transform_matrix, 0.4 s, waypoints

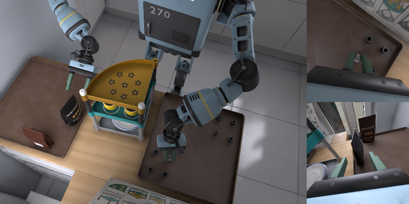R 505 -272 999, 90 8 -42, 9 -100 1, 66. L 607 213 906, 38 19 -90, 44 -90 -1, 21. Base. Camera 912 201 1931, -46 -13 -88, -37 93 5
right matrix: 0.420 0.089 0.903 0.505 0.045 -0.996 0.077 -0.272 0.906 0.008 -0.423 0.999; gripper: 0.066
left matrix: 0.813 0.437 0.384 0.607 0.392 -0.899 0.194 0.213 0.430 -0.007 -0.903 0.906; gripper: 0.021
base: 0.000 0.000 0.000

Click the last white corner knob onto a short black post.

right matrix: 0.421 0.091 0.902 0.505 0.047 -0.996 0.078 -0.272 0.906 0.009 -0.424 0.999
left matrix: 0.820 0.428 0.379 0.604 0.381 -0.903 0.197 0.211 0.427 -0.017 -0.904 0.923; gripper: 0.000
